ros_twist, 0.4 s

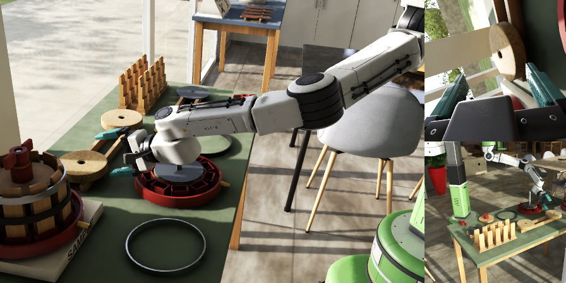R 980 -351 98, 56 -74 -37, -22 30 -93, 94. Base. Camera 1296 647 692, -47 -75 -47, -86 50 7

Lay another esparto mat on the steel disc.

twist: {linear: {x: 0.040, y: -0.053, z: -0.060}, angular: {x: 0.00, y: 0.00, z: 0.00}}
gripper: {position: 0.094}
cmd_vel: {linear: {x: 0.000, y: 0.000}, angular: {z: 0.000}}
